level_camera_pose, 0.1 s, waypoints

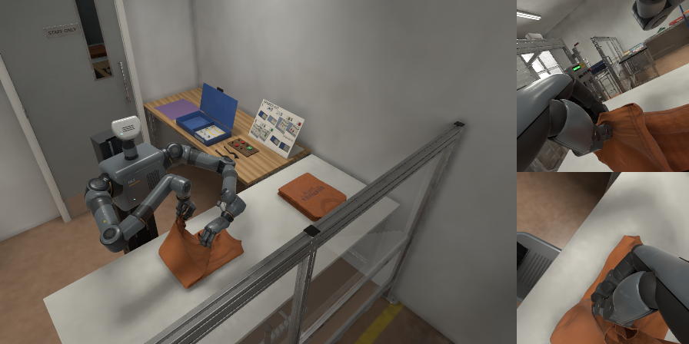R -360 1201 1215, -47 84 -26, 62 52 59, 0, tips 16 39 124, 24 51 125, 6 51 125, -13 47 121. L -212 1201 1049, -40 84 -36, 44 52 73, 0, tips 18 -44 121, 25 -61 126, 6 -59 125, -13 -53 121. Base. Camera 2195, 1 60 80, 100 -2 0
R410800554453584474562552559000t500500500i500500500m500500500r500500500 L447800512460584464544552573000t500500500i500500500m500500500r500500500 B500500500

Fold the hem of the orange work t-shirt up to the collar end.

R412802556454586476562550560000t506536482i498477488m500487493 L449802514462586467545549575001t503474487i498522491m500512494r500501500 B500500501
